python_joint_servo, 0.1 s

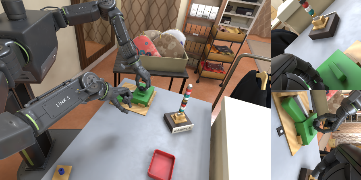R joints 92 78 -99 138 45 -46 -2, 472 -223 128, 60 -27 -76, 41 91 0, 12, tips 13 22 104, 13 56 105, 5 37 63, -8 34 55, -18 32 50. L joints 105 20 -120 98 64 -44 69, 552 -6 60, -2 0 -100, -90 44 2, 17, tips 13 -25 104, 20 -56 105, 5 -55 105, -8 -34 49, -18 -34 44. Torso joints 657. Base. Camera 439 -676 585, 9 77 -63, 100 -6 8
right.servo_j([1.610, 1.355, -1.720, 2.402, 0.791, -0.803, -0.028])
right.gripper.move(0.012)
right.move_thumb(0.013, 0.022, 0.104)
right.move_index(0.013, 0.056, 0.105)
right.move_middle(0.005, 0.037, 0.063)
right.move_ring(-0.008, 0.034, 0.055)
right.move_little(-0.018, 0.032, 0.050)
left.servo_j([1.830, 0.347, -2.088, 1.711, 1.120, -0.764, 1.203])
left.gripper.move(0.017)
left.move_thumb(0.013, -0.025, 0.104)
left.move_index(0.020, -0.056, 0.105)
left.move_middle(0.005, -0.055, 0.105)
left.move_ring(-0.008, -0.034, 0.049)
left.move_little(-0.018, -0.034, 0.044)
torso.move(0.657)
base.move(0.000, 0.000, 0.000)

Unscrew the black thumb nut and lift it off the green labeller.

right.servo_j([1.609, 1.355, -1.720, 2.401, 0.791, -0.802, -0.028])
right.move_thumb(0.012, 0.022, 0.104)
right.move_index(0.013, 0.057, 0.105)
right.move_middle(0.005, 0.037, 0.062)
right.move_ring(-0.009, 0.034, 0.056)
right.move_little(-0.017, 0.032, 0.050)
left.servo_j([1.808, 0.216, -2.049, 1.674, 1.070, -1.153, 1.759])
left.gripper.move(0.002)
left.move_thumb(0.015, -0.043, 0.098)
left.move_index(0.019, -0.047, 0.103)
left.move_middle(0.005, -0.047, 0.102)
left.move_ring(-0.008, -0.035, 0.048)
left.move_little(-0.018, -0.034, 0.043)
